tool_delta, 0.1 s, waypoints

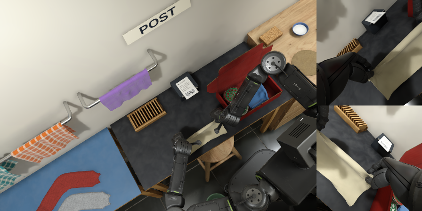R 22 1423 428, 5 99 -15, -60 15 79, 0, tips 13 40 101, 18 50 105, 3 48 104, -11 45 102, -23 46 92. L -148 1423 325, 11 99 -10, 45 -14 -88, 0, tips 16 -40 101, 19 -51 106, 3 -47 104, -11 -44 102, -23 -45 92. Base. Camera 1502, -18 92 35, 98 19 0

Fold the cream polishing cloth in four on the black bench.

R496524515500499496500t503515492i499486494m501495498r500500500l500500500 L499476516501499502500t500484491i498515494m500505498r500500500 B500500500
